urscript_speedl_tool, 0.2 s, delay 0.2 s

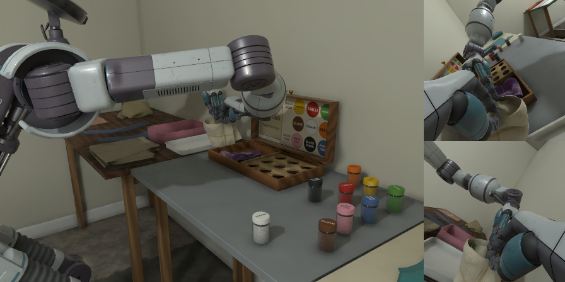R 45 354 1516, -34 75 57, -37 -66 65, 0, tips 22 57 150, 31 68 153, 6 68 153. L 2 346 1587, 11 98 -14, -56 18 81, 0, tips 22 -53 151, 28 -71 154, 6 -66 152. Base. Camera 497, -1 28 96, 100 4 0

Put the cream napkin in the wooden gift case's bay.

speedl(in_tool([-0.004, -0.046, -0.011, 0.00, 0.00, 0.00]), a=5) # right
rq_move(255) # right
set_thumb([0.000, 0.000, 0.000]) # right
set_index([0.000, 0.000, 0.000]) # right
set_middle([0.000, 0.000, 0.000]) # right
speedl(in_tool([-0.001, -0.039, 0.036, 0.00, 0.00, 0.00]), a=5) # left
rq_move(255) # left
set_thumb([0.000, 0.000, 0.000]) # left
set_index([0.000, 0.000, 0.000]) # left
set_middle([0.000, 0.000, 0.000]) # left
set_base([0.000, 0.000, 0.00])
